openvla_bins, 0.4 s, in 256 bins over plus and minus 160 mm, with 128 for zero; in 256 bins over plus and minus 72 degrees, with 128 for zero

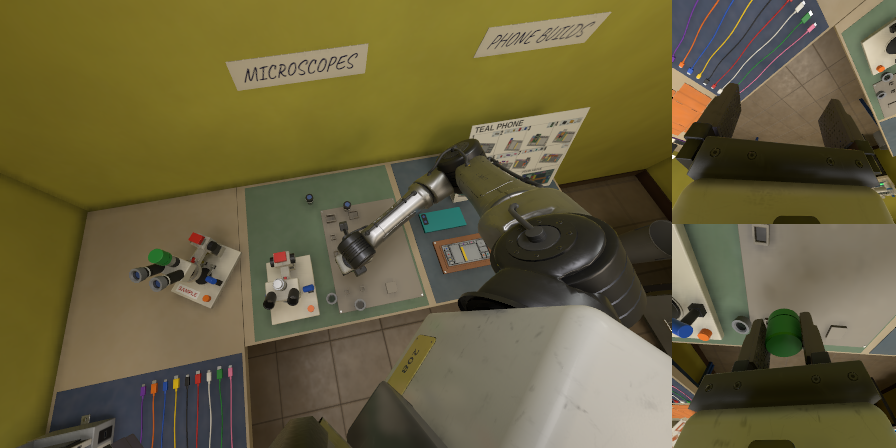R 51 128 770, 0 36 93, 89 -43 17, 37. L -367 404 383, 0 36 93, 64 -71 28, 94. Base. Head -50 69. Camera 1645, 0 -36 -93

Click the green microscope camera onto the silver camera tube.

74 128 70 130 125 121 0 128 128 128 128 128 128 255 128 128 128 128 128
